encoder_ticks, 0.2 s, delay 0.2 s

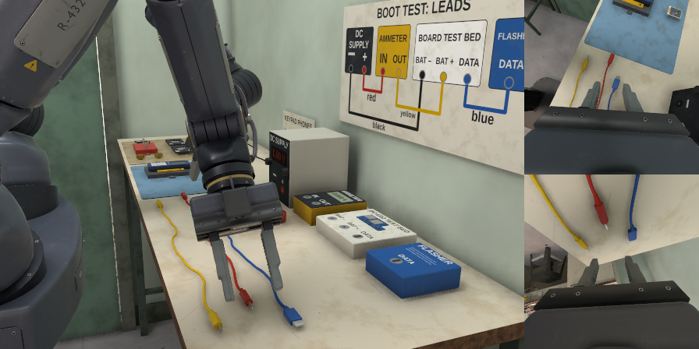R joints -7 39 10 120 -69 70 -7, 379 -249 56, 3 -62 -79, 98 -14 14, 49. L joints -18 45 2 100 -50 79 -22, 423 198 84, -15 60 -78, 96 26 2, 41. Torso joints 500. Base. Camera 215 -754 341, 32 91 -26, 94 -33 0
1970,2497,2163,3417,1257,2847,1965,49,1842,2563,2069,3189,1480,2948,1801,41,500,0,0,2048

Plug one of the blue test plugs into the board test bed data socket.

1914,2542,2159,3412,1174,2892,1875,46,1827,2574,2068,3223,1416,2926,1767,37,500,0,0,2048
